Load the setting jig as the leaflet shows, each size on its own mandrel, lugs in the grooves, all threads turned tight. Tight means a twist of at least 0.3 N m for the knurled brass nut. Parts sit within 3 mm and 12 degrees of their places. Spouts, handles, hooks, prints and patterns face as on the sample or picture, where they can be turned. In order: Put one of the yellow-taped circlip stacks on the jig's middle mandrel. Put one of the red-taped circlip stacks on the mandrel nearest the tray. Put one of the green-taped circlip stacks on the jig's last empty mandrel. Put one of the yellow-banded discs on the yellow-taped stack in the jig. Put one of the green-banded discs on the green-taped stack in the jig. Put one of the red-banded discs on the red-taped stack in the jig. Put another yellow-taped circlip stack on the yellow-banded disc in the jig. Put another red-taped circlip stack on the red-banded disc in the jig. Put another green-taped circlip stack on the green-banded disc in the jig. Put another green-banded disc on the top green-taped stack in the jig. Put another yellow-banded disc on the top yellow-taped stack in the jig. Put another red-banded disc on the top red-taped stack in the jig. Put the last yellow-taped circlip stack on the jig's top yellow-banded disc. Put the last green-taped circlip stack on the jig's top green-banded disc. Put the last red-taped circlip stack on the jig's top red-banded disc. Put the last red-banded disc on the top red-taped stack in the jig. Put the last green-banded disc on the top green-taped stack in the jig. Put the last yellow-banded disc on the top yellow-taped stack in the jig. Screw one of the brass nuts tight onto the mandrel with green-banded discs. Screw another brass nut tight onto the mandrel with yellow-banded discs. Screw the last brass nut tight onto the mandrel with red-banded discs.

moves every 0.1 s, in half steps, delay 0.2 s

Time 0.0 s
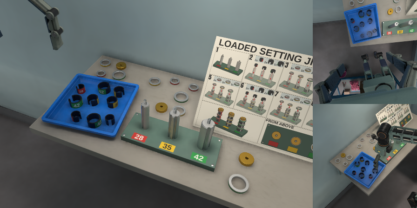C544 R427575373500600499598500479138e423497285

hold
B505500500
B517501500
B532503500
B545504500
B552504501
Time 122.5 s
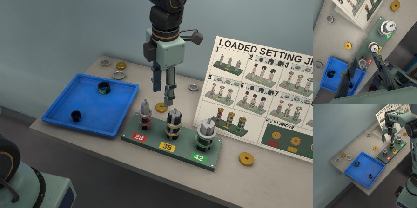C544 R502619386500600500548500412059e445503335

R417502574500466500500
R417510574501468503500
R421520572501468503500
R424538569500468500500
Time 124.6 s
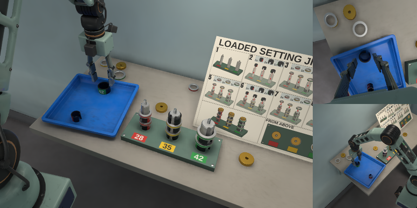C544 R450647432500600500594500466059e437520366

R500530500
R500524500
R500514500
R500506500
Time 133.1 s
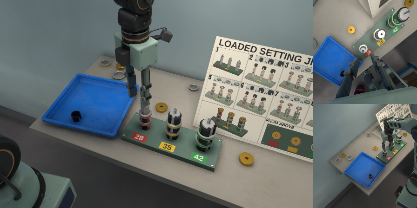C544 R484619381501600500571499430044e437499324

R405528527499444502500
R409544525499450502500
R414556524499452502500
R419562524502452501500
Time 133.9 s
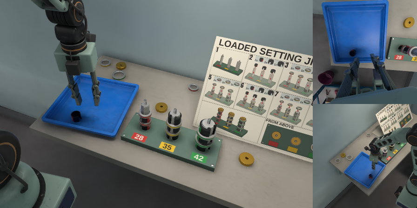C544 R444635391501600500600499502044e432500332

R467528508502480501500
R485518503
R496510502502498501500
hold
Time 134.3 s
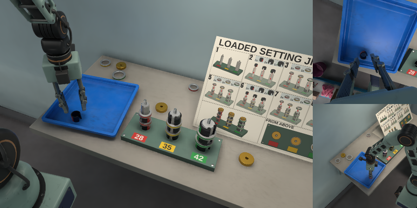C544 R433645394500600499597500524044e431504342

hold
hold
R500510500
R500522500
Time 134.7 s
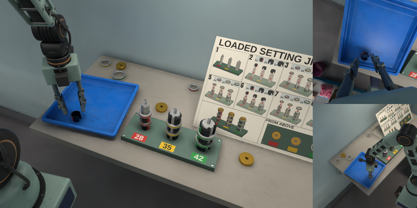C544 R432647394500600500596500526044e431504343

R500530500
R500530500
R500524500
R500514500
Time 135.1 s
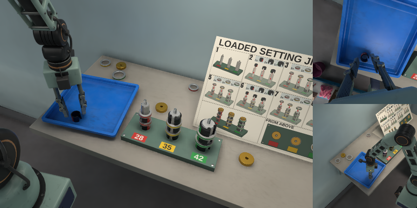C544 R432651394500600500596500526044e431506346

R500506500
hold
hold
R500500500500500500460
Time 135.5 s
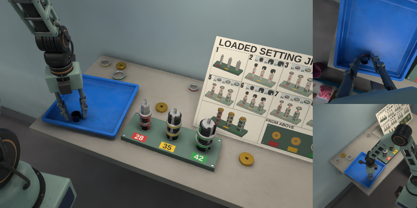C544 R432654394500600500597500526044e432508350

R500498500500500500460
R500500500500500500460
R500500500500500500467
hold
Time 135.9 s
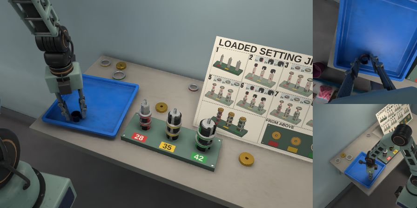C544 R432654394500600500597500526033e432508350

hold
hold
hold
R503488499500502500500
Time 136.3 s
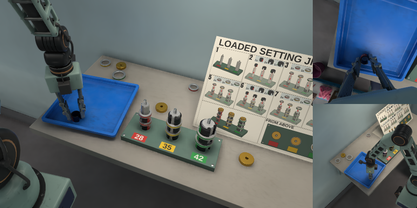C544 R432654394500600500597500526031e432508350

R505474499500506500500
R516452496500520500500
R531432495500534500500
R544418493500546500500
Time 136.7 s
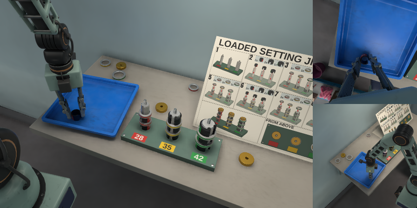C544 R432653394500600500597500525031e432506347

R550414490499556502500
R554412490499564502500
R557416490500566500500
R562426490498568499500
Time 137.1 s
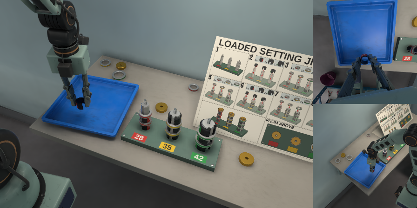C544 R441635393500600500600500491031e431500332

R565442488498570499500
R567466489500574500500
R564484489500572500500
R564496489498572499500
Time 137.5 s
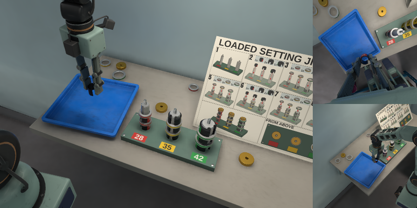C544 R454618390500600500582500442031e430498322

R566500490500572500500
R565500488500572500500
R565500488500572500500
R564500489500572500500
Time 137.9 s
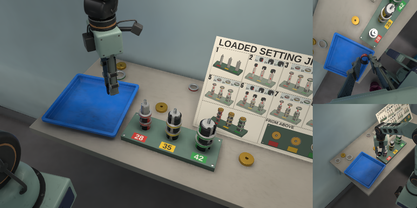C544 R469616388500600500539500408031e433498323

R564500489501572498500
R557500490501566498500
R550500490500558500500
R536504494500540500500
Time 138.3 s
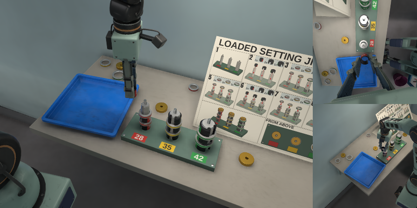C544 R481616386499600500492500400031e436499327

R523510497499524497500
R510518499499512497500
R503522499
R500522500
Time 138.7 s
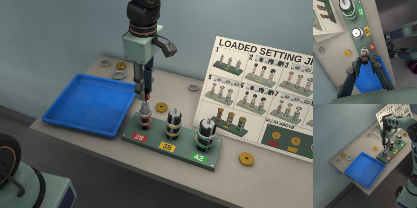C544 R491618384500600500454500411031e439501330

R500516500
R498508499
R500504500
hold
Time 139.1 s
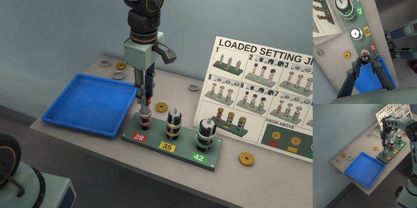C544 R492622384500600500453500412031e440502333

hold
hold
R500504500
R500508500
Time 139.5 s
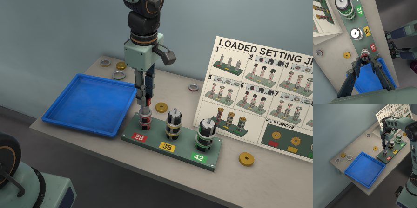C544 R492623384500600500453500412031e440502333

R498512499
R498518499
R500530500
R502536501
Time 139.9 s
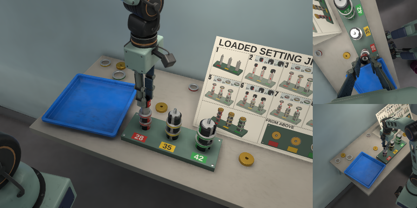C544 R491625384500600500453500412031e440502334

R500530500
R500520500500500500510
R500510500
hold
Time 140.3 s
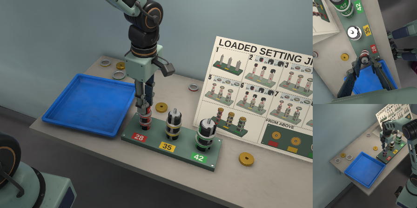C544 R491631384500600500453500412031e442504338

R500500500
hold
hold
R500488500
R500474500
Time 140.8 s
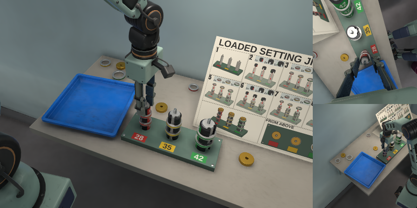C544 R491632384500600500453500412041e443504338

R500456500
R502444504500498500512
R512454514500494500500
R523472528500488500500
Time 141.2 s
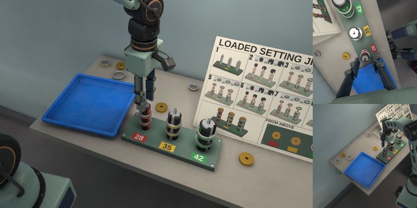C544 R492625384500600500453500412041e441503335

R540490549498480499500
R554498566498472496500
R562500576498468496500
R564500580499468497500
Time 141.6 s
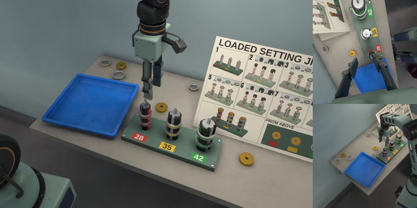C544 R498620392501600499464500407053e442504337

R568500582500468496500
R566500581500468496500
R568498582500466496500
R568500582501466494500
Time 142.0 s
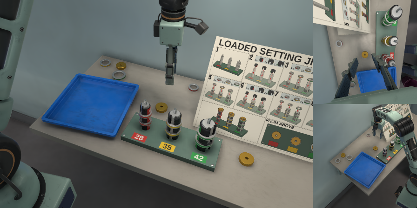C544 R511620408503600499485499401053e452513351

R567500584503466495500
R565502583503468495500
R560512572503472495500
R548526561502476497500
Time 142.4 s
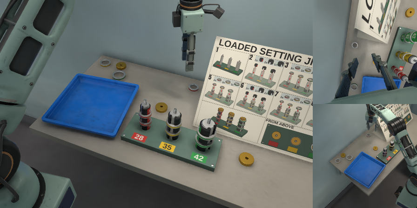C544 R527620428505600500513499401053e463528363

R532544540502484497500
R521564524502490497500
R510576511
R502582504
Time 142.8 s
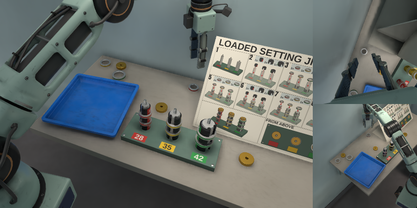C544 R536628439507600501529499404053e473546371

R499580502
R499568502
R500550500
R502528501
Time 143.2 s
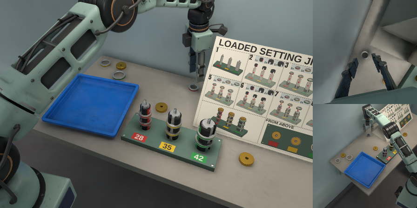C544 R536645440508600502530499404053e475553374

R500516500
R501512498
hold
hold
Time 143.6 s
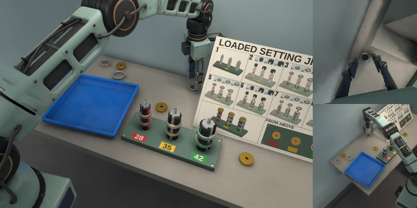C544 R536651440508600502529500404053e475556375

hold
hold
R500508500
R499518502
R499526502
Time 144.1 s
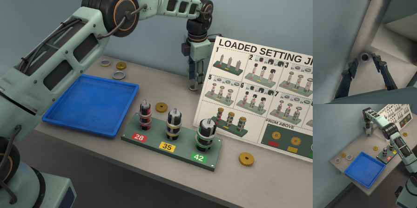C544 R537652439508600502529500404053e475556375

R500524500
R501518498
R500512500
hold
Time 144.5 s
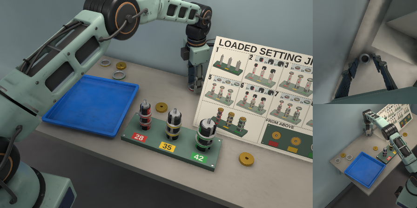C544 R536657439508600502529500404053e476558375

hold
R502498501500500500460
R502500501500500500460
R501500498500500500460
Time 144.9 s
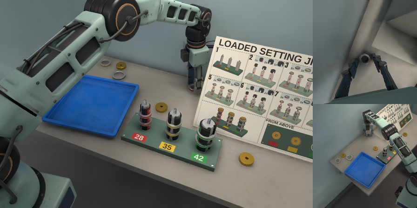C544 R536658440508600502529500404053e476559375

R498500499500500500460
R500500500500500500490
R500500500500500500490
R500500500500500500490
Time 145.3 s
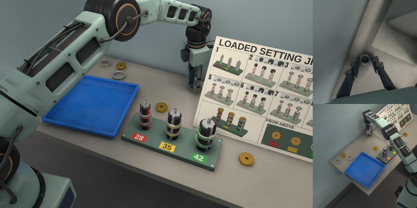C544 R536658440508600502529500404039e476559375

hold
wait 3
R500488500
R500472500
R500444500
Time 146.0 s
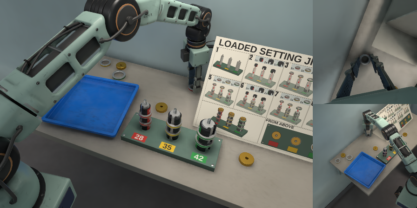C544 R536658440508600502529500404039e476559375

R500422500
R500404500
R498400496
R493402491
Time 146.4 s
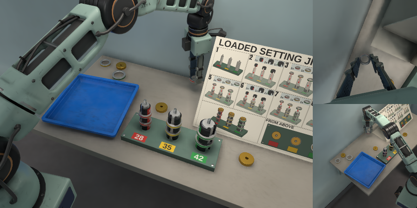C544 R537644440508600502530500404039e475554374

R489408484
R472430465
R457454447
R441476430
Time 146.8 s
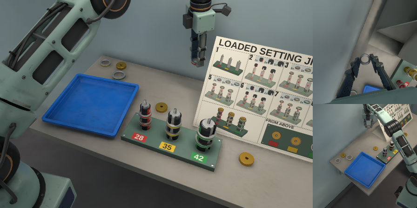C544 R535625438508600502530500404039e472544370

R432492418
R431500413
R431502413
R430504414
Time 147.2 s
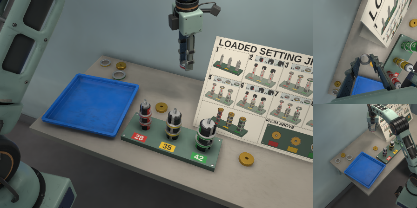C544 R522619422509600503530500405039e461523359

R428502413498502503500
R430500414
R431502415
R436502420
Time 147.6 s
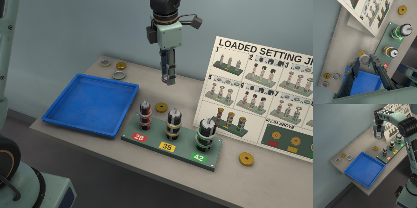C544 R507619403508600503529500404039e449509345

R443500431
R461502452
R476506470
R489516487
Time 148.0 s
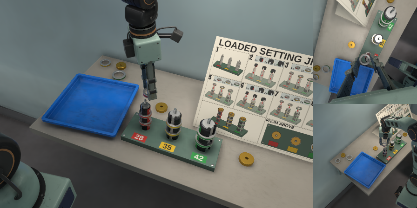C544 R493619387508600503529500404039e440501330

R497522498
R499520502
R500516500
R500510500
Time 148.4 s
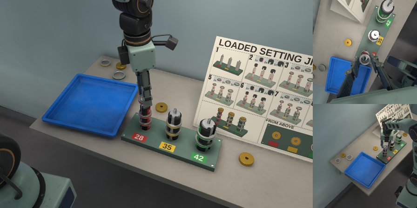C544 R491622384508600502529500404039e439500328

hold
R500500500
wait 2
R500504500
R502508501
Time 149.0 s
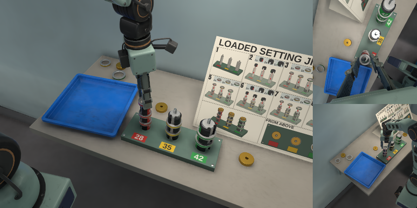C544 R491624384508600502529500404039e439501330

R502508501
R500508500
R500508500
R500508500
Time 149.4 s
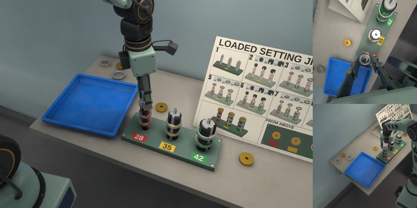C544 R491626384508600502529500404039e440501331

R500506500
R500506500500500500510
hold
hold
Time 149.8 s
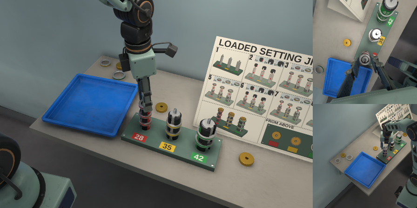C544 R491627384508600502529500404039e440501331

hold
hold
hold
R500486500
R499474502500498500519
